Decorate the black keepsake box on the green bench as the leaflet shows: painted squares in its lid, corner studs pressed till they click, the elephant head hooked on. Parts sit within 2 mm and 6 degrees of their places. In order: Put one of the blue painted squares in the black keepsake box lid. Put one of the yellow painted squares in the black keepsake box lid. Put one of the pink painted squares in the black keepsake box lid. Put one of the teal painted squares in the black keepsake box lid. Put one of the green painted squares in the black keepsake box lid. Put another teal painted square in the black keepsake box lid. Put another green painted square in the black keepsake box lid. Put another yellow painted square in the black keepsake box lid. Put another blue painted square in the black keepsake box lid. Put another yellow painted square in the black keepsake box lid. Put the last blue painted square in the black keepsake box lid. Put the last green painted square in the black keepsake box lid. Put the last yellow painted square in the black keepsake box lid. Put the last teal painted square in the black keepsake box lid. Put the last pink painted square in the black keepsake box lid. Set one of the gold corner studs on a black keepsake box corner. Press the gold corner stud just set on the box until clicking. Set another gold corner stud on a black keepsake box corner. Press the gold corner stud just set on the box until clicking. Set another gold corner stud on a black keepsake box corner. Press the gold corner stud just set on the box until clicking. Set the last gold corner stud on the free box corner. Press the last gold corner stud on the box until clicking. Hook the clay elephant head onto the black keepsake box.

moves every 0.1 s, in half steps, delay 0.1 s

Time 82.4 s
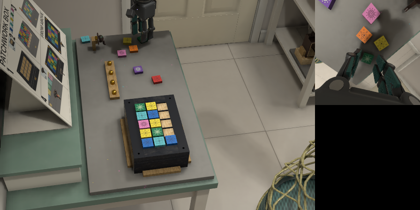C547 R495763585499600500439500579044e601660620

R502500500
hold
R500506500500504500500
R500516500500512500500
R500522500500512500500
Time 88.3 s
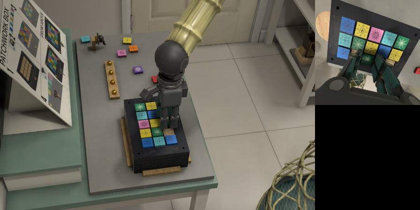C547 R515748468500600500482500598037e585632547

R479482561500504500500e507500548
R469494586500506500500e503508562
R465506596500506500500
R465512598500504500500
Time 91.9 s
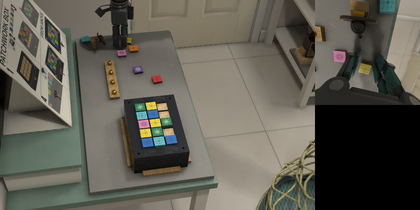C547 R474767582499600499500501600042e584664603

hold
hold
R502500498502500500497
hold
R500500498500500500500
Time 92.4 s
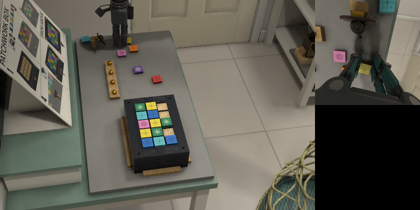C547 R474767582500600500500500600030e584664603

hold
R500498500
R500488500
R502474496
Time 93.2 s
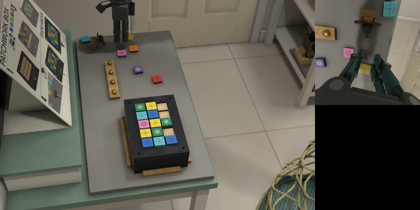C547 R476759577499600500499500600030e586658601

R530478396500494498500e502466466
R532482394500494498500e498468462
R532482392e498468460
R532482392500496500500e498470458
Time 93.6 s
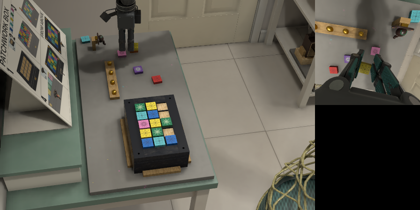C547 R482753555500600500495500600030e587650594

R532482392e497472454
R532482392498496500500
R532482392498494498500
R530482394
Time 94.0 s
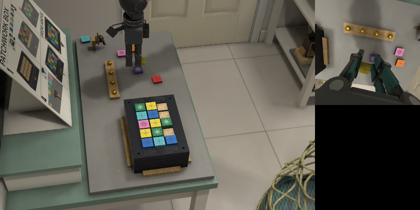C547 R489750532499600500493500600030e586643584

R532484394500496500500e495480448
R532482394500494500500e495482450
R532482394e495482446
R532482392498496500500e495482440
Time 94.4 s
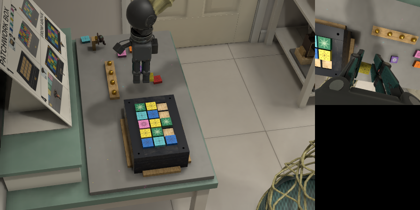C547 R496746509500600501489499599030e585638572

R530482392498494500500e497484440
R530482394e497486438
R532482394500496500500e496488436
R532484394500494500500e496490436
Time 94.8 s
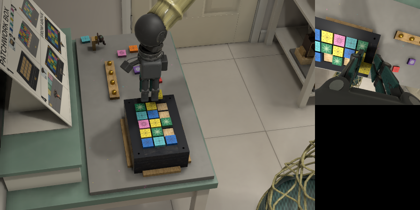C547 R503742486500600500486500599030e585634558

R530490396e494494436
R529502404498496500500
R520522431
R512536459
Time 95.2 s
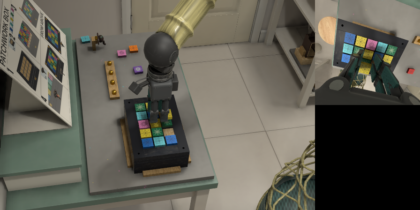C547 R510741462499600500482500598030e583633541

R505532484
R502522496
R502514500500500500500
R500510500
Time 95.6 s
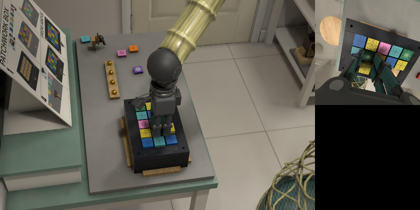C547 R511747458500600500482500598030e582635539

hold
hold
hold
hold
hold
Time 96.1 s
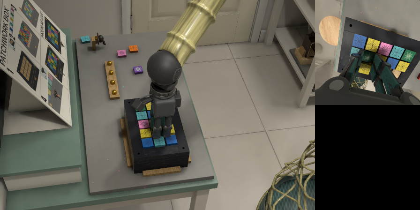C547 R511748458500600500482500598030e581635539

R500500502
hold
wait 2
R502500500500500500510
R502500500500500500507
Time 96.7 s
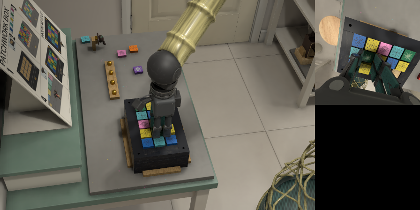C547 R511748458500600500482500598030e581635539

R500500500
hold
hold
hold
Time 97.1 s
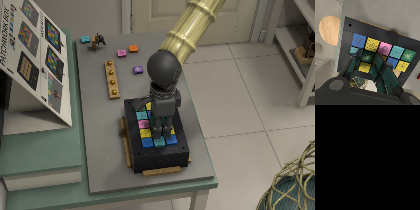C547 R511748458500600500482500598037e581635539

R500488500
R498478504500500500507
R484472529e504500528
R465476558500498500500e499506548
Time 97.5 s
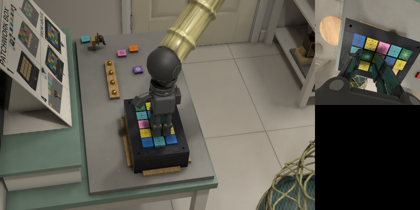C547 R510745459500600500482500598042e582634539

R451486583e493512556
R445496591500498500500e491518559
R445502593500496500500
R445502595
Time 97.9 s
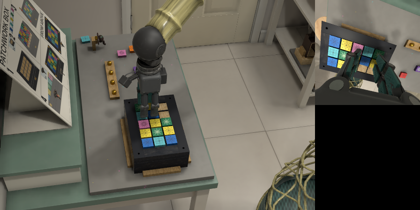C547 R500743477500600500480500598044e581637551

R443502595500498500500
R443502593502498500500e491526549
R443502595502498500500e491528549
R445502595500498502500e490530545
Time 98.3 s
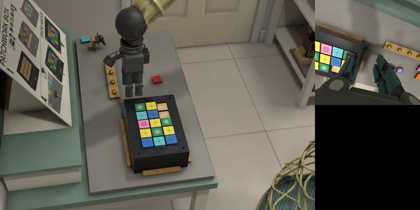C547 R486743500500600500478501598044e578644565

R445502595500496502500e492530542
R445502593e490532537
R443502593502498500500e488532533
R443502593502498500500e486536531
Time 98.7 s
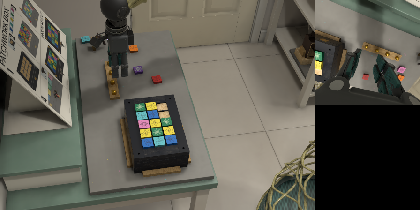C547 R474744521500600499476501597044e576651573

R445502593
R445504593500498502500
R443502593500496502500
R443502593
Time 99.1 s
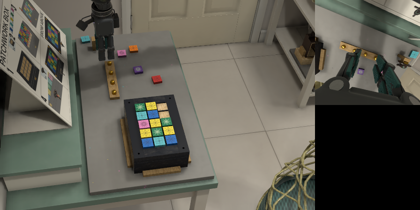C547 R463744539500600499475501597044e574657578

R443502593502498502500e479550511
R443502593502498502500
R443502593502496502500
R445502591
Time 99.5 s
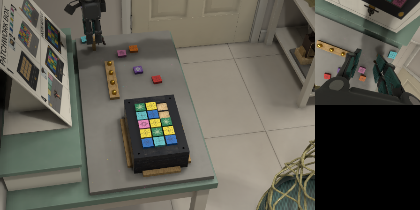C547 R451745559500600499473501596044e569668580

R447504585
R450508579500498500500
R461518560
R474524538
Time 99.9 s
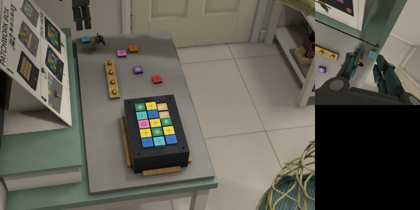C547 R440746578500600498471502596044e562684575

R487514517
hold
R500498498
hold
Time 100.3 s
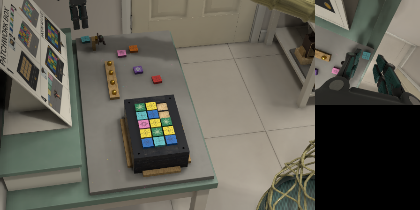C547 R438749581500600499471501596044e558693571

R500506500
R500532498
R500560496502498500500
R500572498
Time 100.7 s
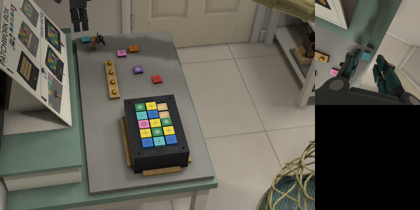C547 R438753581500600499471501596044e558693572

R500564498
R500542498
R500528498
R500518498
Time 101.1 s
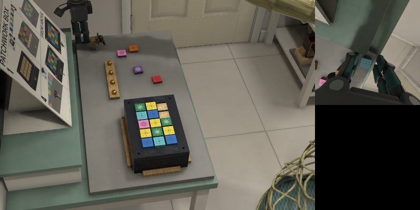C547 R438766581500600500470500595044e557698573

R502512500
hold
hold
R500498498
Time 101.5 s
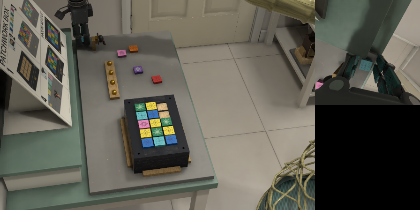C547 R438768581500600500470500595044e558698574

R500500498500500500483
hold
hold
hold
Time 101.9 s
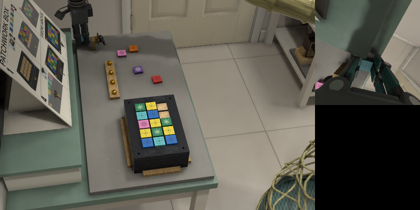C547 R438768581500600500470500595030e558698574

hold
R500498500500500500497
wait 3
R500488498
R500472498e506492504
R500444500
R504424496
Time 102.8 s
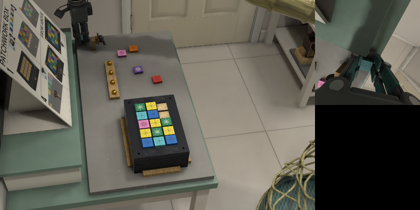C547 R438765581500600500470500595030e558698574

R521422473
R539436446500502500500
R552458427
R559480415498504500500e542416534
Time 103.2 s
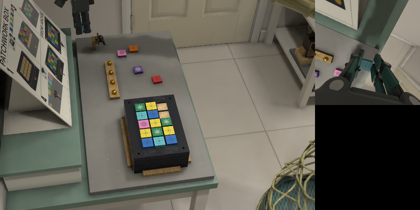C547 R442750575500600501471499596030e562684577

R561494410e538430526
R563494410498504498500e533440514
R563492408
R563492408498502498500
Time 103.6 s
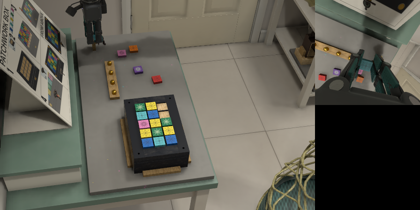C547 R454747557499600500473499596030e571667582

R563494408498502498500
R563494410498504498500e521456489
R561494410500504498500e519460485
R561494410500504500500e517460479
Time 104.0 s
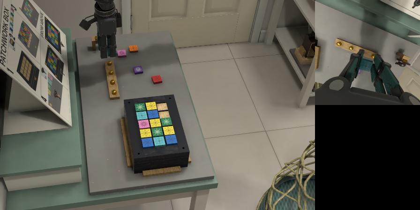C547 R468746538499600500475500597030e576656580

R561494408e517460475
R561492408498502498500e514464471
R561492410498504498500e512466469
R561494410e512466467
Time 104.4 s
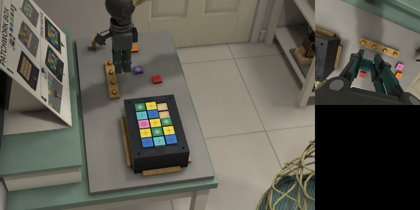C547 R481745518499600500477500597030e580647575

R561494410500502498500e512468461
R561492410500504498500e512470459
R561494410e512470457
R561492410500502500500e512470455
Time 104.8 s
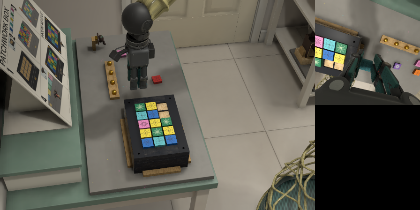C547 R494743499500600500480500598030e583639566

R559494413500502500500
R554498421498504500500
R541510440
R526520462
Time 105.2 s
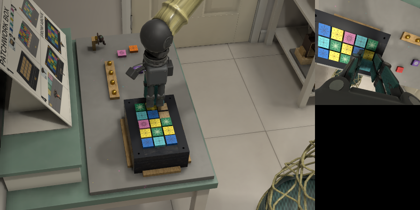C547 R507743481499600500482499598030e585633556

R513526481500500498500
R504520494
R500512500
R500508500
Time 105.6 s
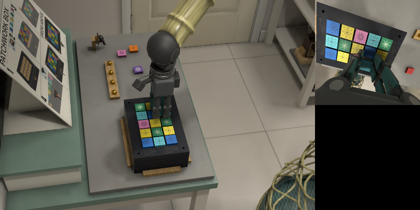C547 R510747475500600500482500598030e584633552

hold
R500502500
hold
hold
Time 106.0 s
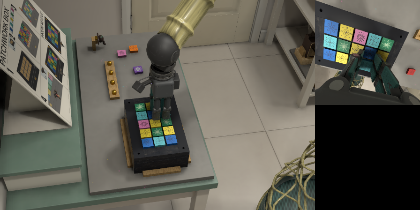C547 R510748476500600500482500598030e584634552

R500498500500500500510
R500498498500500500507
hold
hold
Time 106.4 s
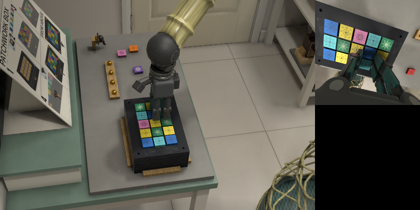C547 R510748476500600500482500598037e584634552

hold
hold
R500488500e502500508
R498478506500500500507
R488478535
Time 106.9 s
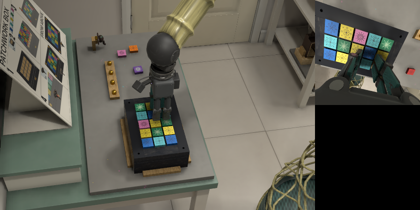C547 R510747475500600500482500598037e584634552

R476486567
R465498592e503512562
R462510600e500520568
R460516604e498524564
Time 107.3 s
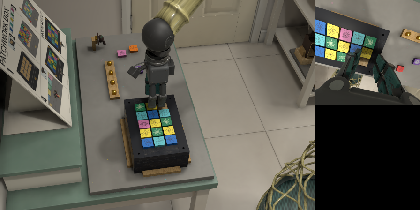C547 R506744488500600500482500598044e586634561

R460516602e499524560
R460516604e501524558
R460516606e501526556
R460516604e501528552
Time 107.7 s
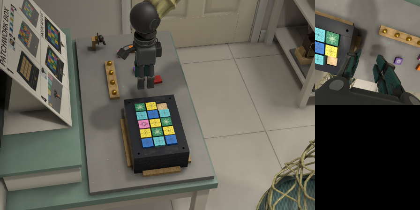C547 R497748510500600500482500598044e585640575

R460518602e501528550
R460516602e501530548
R462516604e501532546
R460518604e500532542
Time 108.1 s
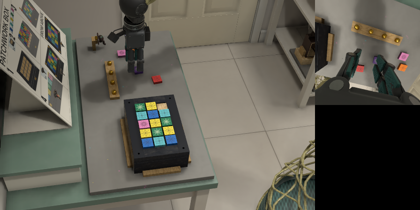C547 R487752536500600500482500598044e585648589

R460518602500502502500e498532538
R463526594e494536534
R469534584e490540531
R477542557
